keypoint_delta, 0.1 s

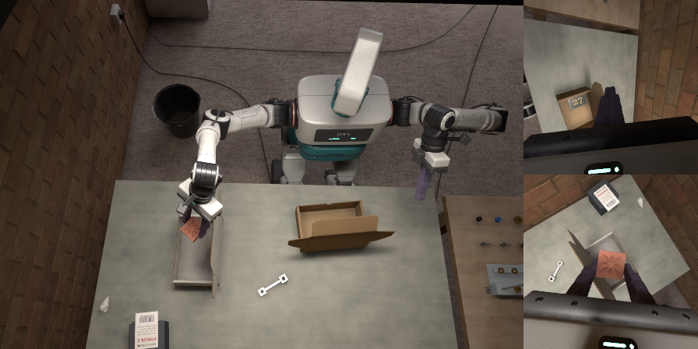R -197 1174 322, -23 94 -26, -75 0 66, 57. L 489 1148 413, 1 82 -57, 11 -57 -82, 0. Base. Camera 1518, 1 92 39, 100 -1 0

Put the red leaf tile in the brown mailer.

R556485516508500508511500479 L500500500500497497499502504 B500500500
